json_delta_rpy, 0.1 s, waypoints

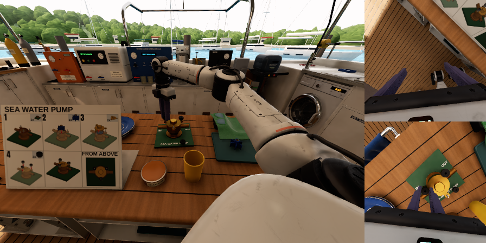R 589 -409 111, 0 0 -100, -100 6 0, 25. L 469 260 160, 0 0 -100, 0 -100 0, 128. Base. Head -46 33. Camera 132 -65 446, 58 -61 -54, -72 -69 0

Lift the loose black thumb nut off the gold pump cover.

{"right": {"position": {"x": 0.3, "y": 0.9, "z": 2.9}, "rotation": {"roll": 0.0, "pitch": 0.0, "yaw": 27.5}, "grip": 0.00}, "left": {"position": {"x": -0.2, "y": 0.3, "z": 0.0}}, "base": {"forward": -0.3, "left": -0.1, "turn_left": 0.0}, "head": {"pan": 0.4, "tilt": -0.1}}
